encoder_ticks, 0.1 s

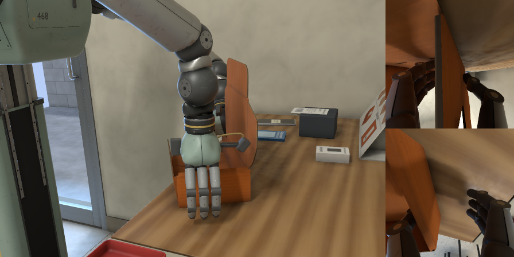R joints 96 19 -129 86 -54 8 -136, 551 -139 792, -1 -1 -100, 41 -91 0, 92, tips 0 -63 145, 23 42 147, 0 46 147, -23 42 147. L joints 48 56 -82 97 -24 16 -54, 515 110 800, 21 -81 -55, 98 17 13, 53, tips 0 35 145, 23 -35 146, 0 -36 146, -23 -36 146. Torso joints 734. Base. Camera 793 -760 1135, -36 89 -28, 93 37 -5
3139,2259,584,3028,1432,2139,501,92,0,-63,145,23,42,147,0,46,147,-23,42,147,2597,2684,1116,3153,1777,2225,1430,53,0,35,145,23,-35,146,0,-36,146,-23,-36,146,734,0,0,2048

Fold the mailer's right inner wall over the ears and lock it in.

3137,2265,587,3025,1443,2149,486,86,0,-61,145,23,37,147,0,41,147,-23,37,147,2585,2676,1106,3142,1787,2219,1409,37,0,26,144,23,-43,148,0,-36,147,-23,-36,147,733,0,0,2048
